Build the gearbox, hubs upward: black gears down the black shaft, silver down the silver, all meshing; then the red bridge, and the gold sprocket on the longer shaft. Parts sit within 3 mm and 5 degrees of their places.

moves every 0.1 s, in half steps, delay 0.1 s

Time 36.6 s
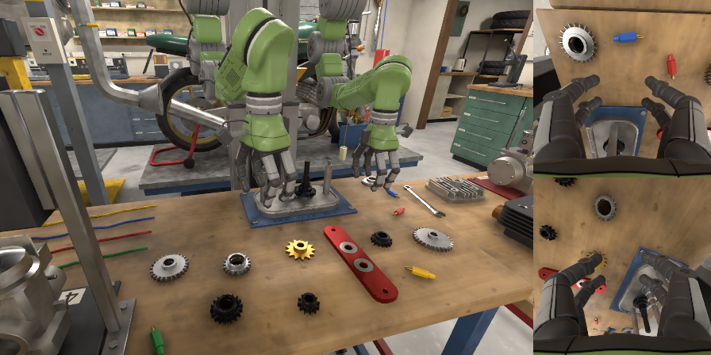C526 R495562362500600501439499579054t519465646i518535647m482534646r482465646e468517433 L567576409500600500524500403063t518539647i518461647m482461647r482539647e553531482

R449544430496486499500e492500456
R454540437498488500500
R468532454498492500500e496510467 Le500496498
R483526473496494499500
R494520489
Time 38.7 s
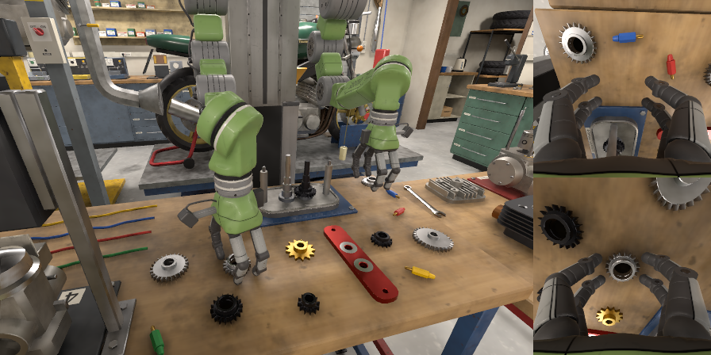C526 R484587345500600500445500584054t519465646i518535647m482534646r482465646e466525420 L567576409500600500524500403063t518539647i518461647m482461647r482539647e553530483

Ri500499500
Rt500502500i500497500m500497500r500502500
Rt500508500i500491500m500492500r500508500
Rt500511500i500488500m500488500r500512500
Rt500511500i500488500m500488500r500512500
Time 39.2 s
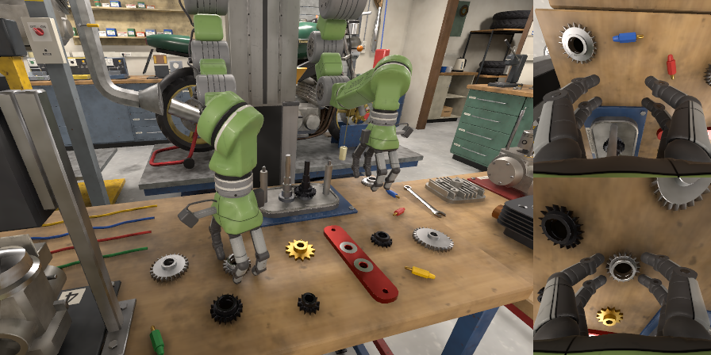C526 R484587345500600500445500584047t519470646i518533647m482531646r482469646e466525420 L567576409500600500524500403063t518539647i518461647m482461647r482539647e553530483

Rt500511500i500488500m500488500r500512500
Rt499500500i500499500m500499500r500502500
Rt499504498i500492497m500492497r500505498
Rt499509497i500485495m500485495r500510496
Rt500512496i500481494m500482494r500515495
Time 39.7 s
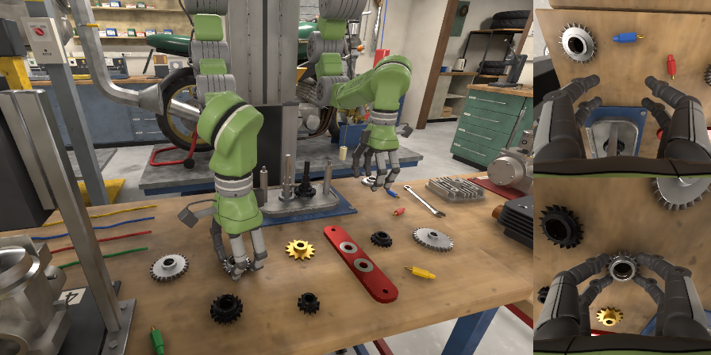C526 R484587345500600500445500584036t519475646i518527646m482524646r482478646e466525420 L567576409500600500524500403063t518539647i518461647m482461647r482539647e553530483

Rt500512496i500483495m500485495
hold
Rm500486496
hold
R499502504
R499490506
R500472510
R510446522500506500500
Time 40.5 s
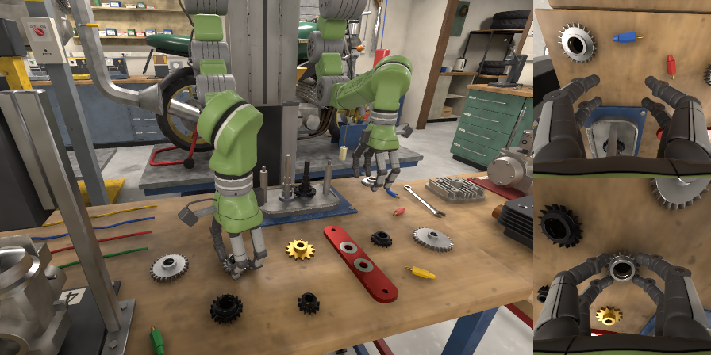C526 R484586345500600500445500584034t519476646i518526646m482522646r482479646e466525420 L567576409500600500524500403063t518539647i518461647m482461647r482539647e553530483

R519428542500510500500
R531426564500516500500 L499498504
R539432580500520500500
R541436587502522500500
R541438587502522500500
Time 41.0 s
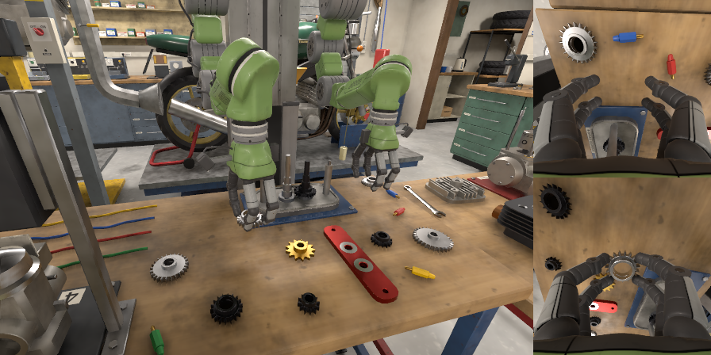C526 R491569360500600499456501590034t519476646i518526646m482522646r482479646e467523430 L567576409500600500524500403063t518539647i518461647m482461647r482539647e553530483

R541440587502522498500
R541440589502522498500
R543442589502522500500
R543446589502522500500
R543462591504522501500
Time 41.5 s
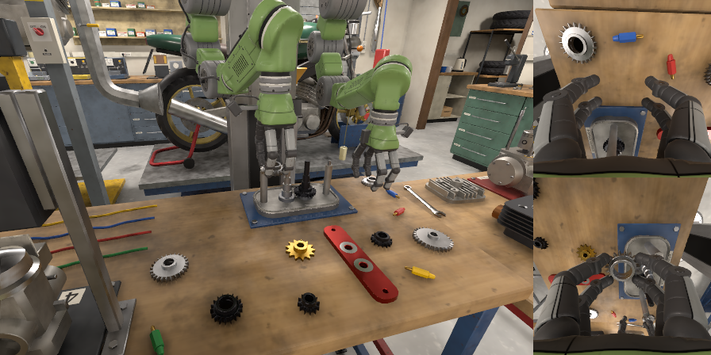C526 R502553382500600498475502597034t519476646i518526646m482522646r482479646e466518445 L567576409500600500524500403063t518539647i518461647m482461647r482539647e553530483

R541478587504522501500
R531492564502516498500
R519500542502510498500
R508506522
R503506509
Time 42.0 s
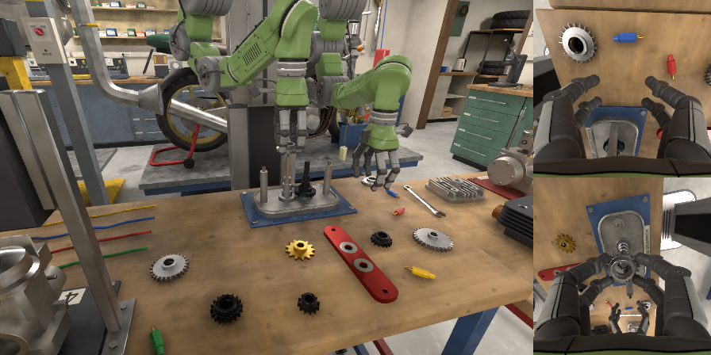C526 R510550399500600500490500599034t519476646i518526646m482522646r482479646e463515453 L567576409500600500524500403063t518539647i518461647m482461647r482539647e553530483

R500504502
hold
R500500502
hold
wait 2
R500508502500504500500
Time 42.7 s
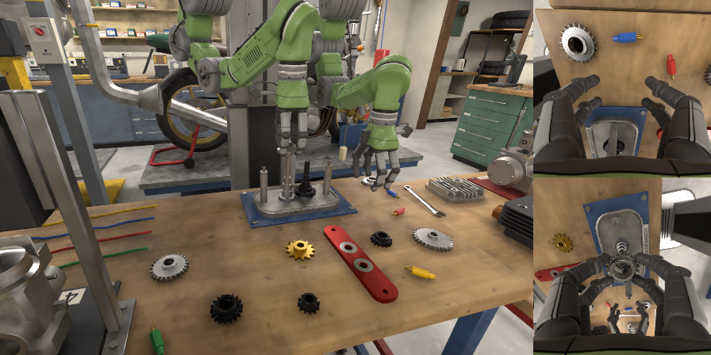C526 R511551399500600500490500599034t519476646i518526646m482522646r482479646e463516453 L567576409500600500524500403063t518539647i518461647m482461647r482539647e553530483

R500520500500506500500
R500538500
R498554502498502500500e492526509
R498564502
R499564504
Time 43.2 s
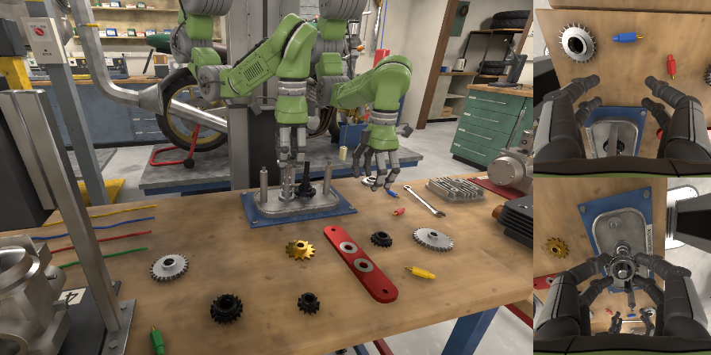C526 R511560399500600500493500600034t519476646i518526646m482522646r482479646e463521454 L567576409500600500524500403063t518539647i518461647m482461647r482539647e553530483

R500558502
R500552502
R500538502
R500524502
R498518502
